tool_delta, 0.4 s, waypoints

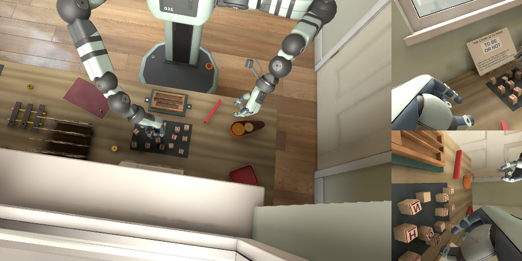R -68 953 265, 10 85 -52, 99 -2 15, 13, tips 12 21 105, 13 57 105, 5 36 62, -8 34 55. L 213 856 344, -52 85 3, 10 3 99, 14, tips 12 -21 105, 13 -58 105, 5 -37 62, -9 -33 56. Base. Camera 1026, 8 95 29, 100 -8 0

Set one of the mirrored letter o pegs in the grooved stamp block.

R526500538498497497501t500500500i500501499m500500500r500500500 L502500501500500500499t500499500i500500500m501500500r500500500 B500500500
